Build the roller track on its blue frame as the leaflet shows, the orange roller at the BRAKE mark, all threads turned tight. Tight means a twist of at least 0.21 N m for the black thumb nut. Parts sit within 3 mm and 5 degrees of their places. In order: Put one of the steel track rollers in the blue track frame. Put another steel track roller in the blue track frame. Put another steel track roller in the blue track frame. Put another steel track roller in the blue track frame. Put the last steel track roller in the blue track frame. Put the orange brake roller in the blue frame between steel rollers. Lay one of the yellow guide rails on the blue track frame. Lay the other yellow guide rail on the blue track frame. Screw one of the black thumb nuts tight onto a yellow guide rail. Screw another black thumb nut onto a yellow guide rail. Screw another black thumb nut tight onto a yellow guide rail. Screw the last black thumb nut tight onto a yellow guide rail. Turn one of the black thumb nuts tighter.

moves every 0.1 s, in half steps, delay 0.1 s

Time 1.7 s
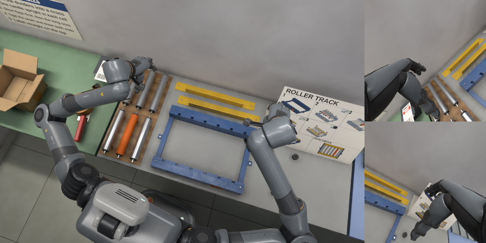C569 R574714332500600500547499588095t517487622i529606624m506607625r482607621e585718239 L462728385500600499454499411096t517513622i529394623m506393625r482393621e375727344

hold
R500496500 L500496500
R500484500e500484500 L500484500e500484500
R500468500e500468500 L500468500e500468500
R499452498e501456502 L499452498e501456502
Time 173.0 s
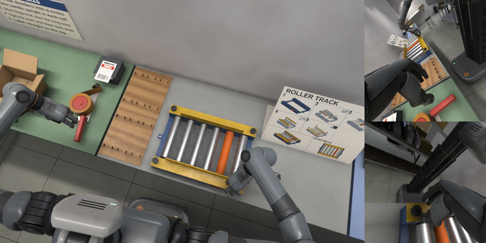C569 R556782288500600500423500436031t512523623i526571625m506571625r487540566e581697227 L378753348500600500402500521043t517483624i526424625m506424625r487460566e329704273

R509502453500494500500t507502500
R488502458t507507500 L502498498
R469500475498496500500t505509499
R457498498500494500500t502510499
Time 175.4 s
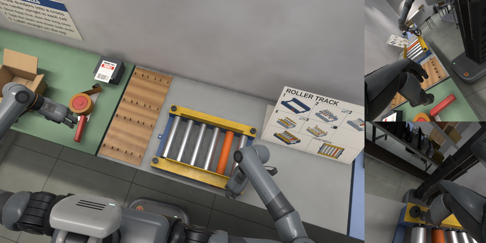C569 R556782286500600500441500419027t512528622i526571625m506571625r487540566e581701229 L378754348500600500402500521043t517483624i526424625m506424625r487460566e329704273

R526504454498496500500t507496501
R502502455498496500500t509503500 L504498499
R478500468500496500500t506508500
R461498487500494500500t503510499 L498500498
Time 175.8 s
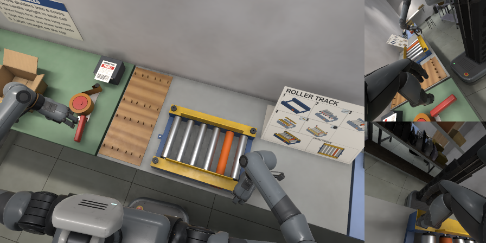C569 R561783279500600500444500417043t516512624i526571625m506571625r487540566e581692226 L379753348500600500402500521043t517483624i526424625m506424625r487460566e329704273

R457498508500494500500t500510499 L496500499
R461500530500494502500t497508499 L496500499
R481500540500492502500t496502500
R504502540500492500500t494498500
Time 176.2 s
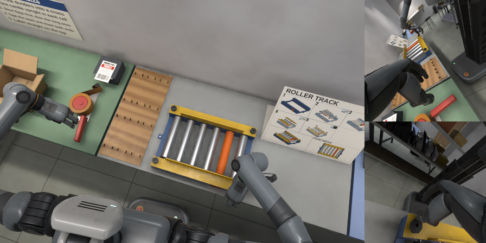C569 R554782279500600500446500416028t523527623i526571625m506571625r487540566e581696226 L378753347500600500402500521043t517483624i526424625m506424625r487460566e329704273

R524502530500494500500t494494501
R542502514500494500500t495490502
R546502495500494500500t499488502
R544502475500496498500t503488502
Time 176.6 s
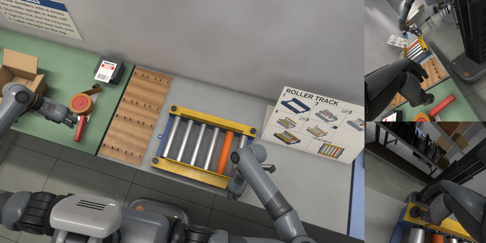C569 R556782285499600500451500413025t511530622i526571625m506571625r487540566e581702230 L378753347500600500402500521043t517483624i526424625m506424625r487460566e329704273

R533506461500496498500 L506498501
R516504458498496500500t509502501
R490490469498496500500t508508500
R461468489500496500500t506510500
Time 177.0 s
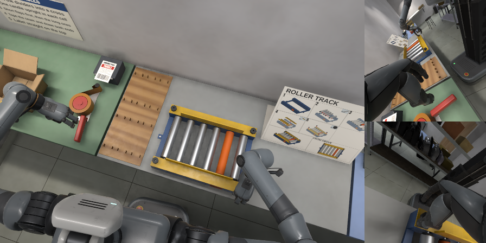C569 R563783280500600500454500411043t514512624i526571625m506571625r487540566e581695227 L379753348500600500402500521043t517483624i526424625m506424625r487460566e329704273

R448474514500494500500t502511499
R448508539500492500500t498510499 L496502499
R478530543500492500500t497503499
R517524525t497500500
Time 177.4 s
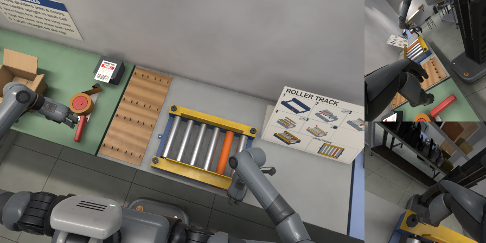C569 R554780282501600500458501409032t520523624i526571625m506571625r487540566e581699228 L378753348500600500402500521043t517483624i526424625m506424625r487460566e329704273

R537522503498496502500t493494501
R546522487496494503500t494491502
R541520472496494503500t497490503
R531518459496494503500t500490503
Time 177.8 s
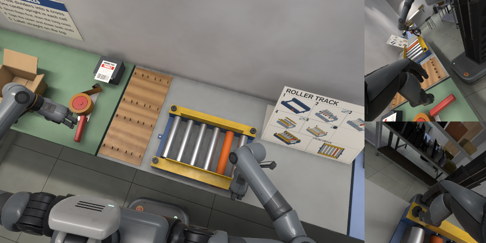C569 R559780285502600502462502408027t515527621i526571625m506571625r487540566e581701230 L378754347500600500402500521043t517483624i526424625m506424625r487460566e329704273

R509506460496496503500t503491503
R479488476494496503500t506495502
R460488502t507501501
R455512531498496500500t503504500 L502498502
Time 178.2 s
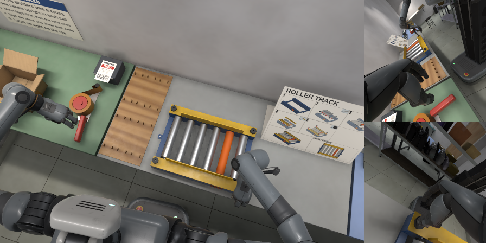C569 R559780279500600501466501406039t514516625i526571625m506571625r487540566e581693227 L378753347500600500402500521043t517483624i526424625m506424625r487460566e329704273

R476528535498494500500t501505499 L498500500
R511524524498494502500t499504499
R534526508496494503500t495500499
R548512497498494500500t499500500
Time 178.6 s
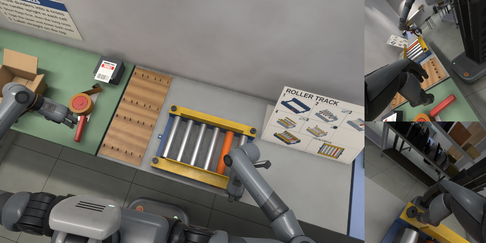C569 R555782284501600501469501405032t517522624i526571625m506571625r487540566e581704230 L378753347500600500402500521043t517483624i526424625m506424625r487460566e329704273

R547502479500494500500
R537496458500496498500t507502501
R524488465500496498500t510507500
R515476495498496498500t513515500 L506498497
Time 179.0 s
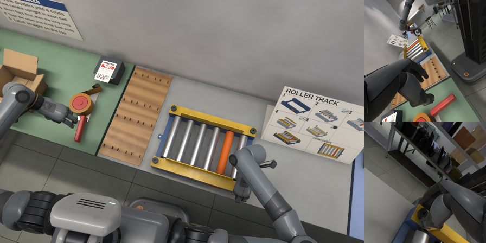C569 R561783283500600501474501403044t507510623i526571625m506571625r487540566e581700229 L378754348500600500402500521043t517483624i526424625m506424625r487460566e329704273

R505480517t515521499
R490502532500496500500t508516498
R484516534t500504500i500495500m500494500 L498500500
R490518524500498500500t496501501 L494502501
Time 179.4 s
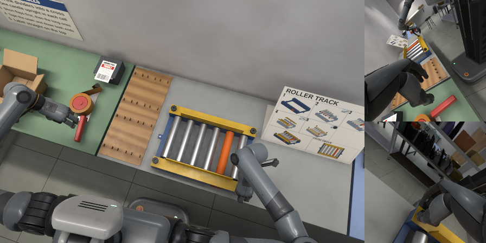C569 R562781284500600500477500403028t521526623i526571625m506571625r487540566e581703230 L379753347500600500402500521043t517483624i526424625m506424625r487460566e329704273

R496516509t494494501i500495500m500494499
Ri500495500m500494499
R502502498i500499500m500494500
Rt500505499i500497499m500498499
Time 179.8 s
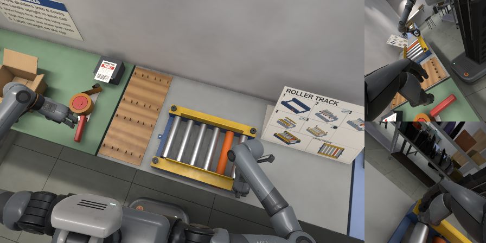C569 R561783288500600500478500402024t517524623i525566625m506565625r487540566e580708232 L378753348500600500402500521043t517483624i526424625m506424625r487460566e329704273

Rt502519495i499492497m500493496r500500498
Rt503530490i499486495m500488493r500500497
R500500502500516500500i499486495m500487494
R500500500500542500500t503521493i499488496m500489495r500500497
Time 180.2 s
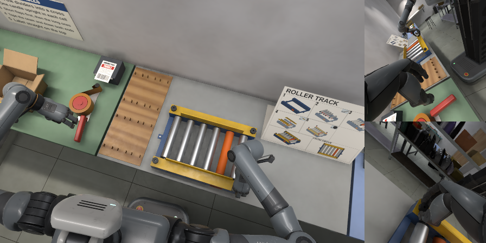C569 R561784288500600500478500402019t516528622i525565624m506563624r487540565e580708232 L378753348500600500402500521043t517483624i526424625m506424625r487460566e329704273

R500498500500562500500t504524492i499486496m500487495r500500497
R500498500500566500500t506527490i499485495m500485493
R500498500500550500500t508529489m500484493r500500497 L500500502
R498498502500524500500t509530489
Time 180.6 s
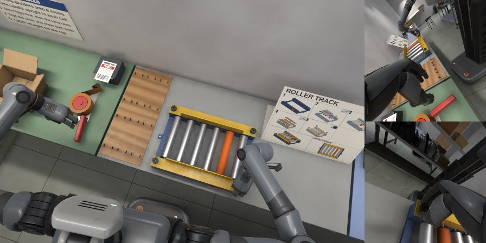C569 R561784287500600500444500417019t513528622i525563624m506564624r487540561e581704229 L378753347500600500402500521043t517483624i526424625m506424625r487460566e329704273

Rr500501497 L498502500
hold
hold
R496500503500512500500t510530488m500483492r500501499
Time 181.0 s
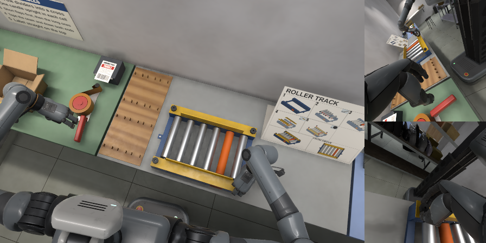C569 R561783287500600500436500424018t513528623i525562624m506565624r487541558e581703228 L378753347500600500402500521043t517483624i526424625m506424625r487460566e329704273

R496500503500530500500
R499498504500540500500
R499498504500544500500r500501499
R499498504502534500500
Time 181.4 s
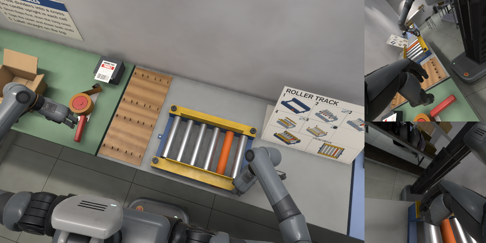C569 R561784287500600499424500435018t514529623i525562624m506565624r487542557e581701227 L378753347500600500402500521043t517483624i526424625m506424625r487460566e329704273

R499498504502516500500
Rt510529489m500482492 L498500502
hold
Rt510528490i499488496m500483492
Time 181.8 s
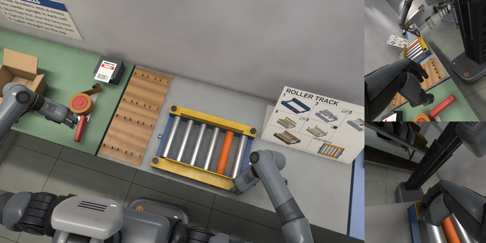C569 R561784287500600500415500447018t514529622i525562624m506565624r486543556e580698225 L378753347500600500402500521043t517483624i526424625m506424625r487460566e329704273

Rt505514496i499494498m500491497
Rt499500500i500501500m500500501
Rt499499500m500501500
Rt500499500i500502500m500501500
Rt500498500i500501500m500502499
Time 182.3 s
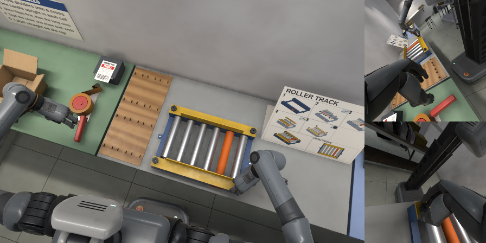C569 R561783287500600500415500447022t513527623i525564624m506567625r486543556e580698225 L378753347500600500402500521043t517483624i526424625m506424625r487460566e329704273

Ri500502500
Rt500498500
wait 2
Ri500499499 L502500502
R500500500
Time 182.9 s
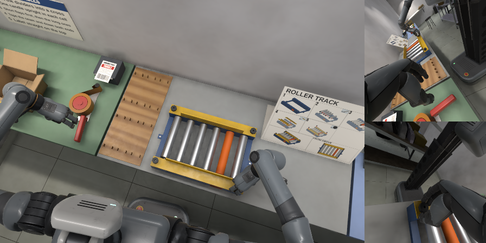C569 R561783288500600500415500447027t514525623i525568624m506569624r486543556e580698225 L378753348500600500402500521043t517483624i526424625m506424625r487460566e329704273

Ri500498499 L500500500
hold
R500496500
R500488500t500498500i500499500m500502500
R500472498t502493500i501507500m500507500r500498504
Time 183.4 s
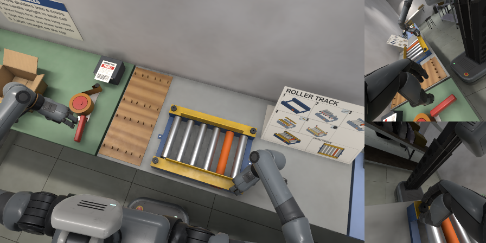C569 R561783288500600500415500447027t514525623i525567624m506569624r486543556e580698225 L378753348500600500402500521043t517483624i526424625m506424625r487460566e329704273

R499456494t502487501i501515501m500513500r500499505
R495442487500502500500t502486501i502517501m500514500r500500506e491412508
R490432480r500499506 Le500494502
R485424474498500500500t501495500r500499505e456338537
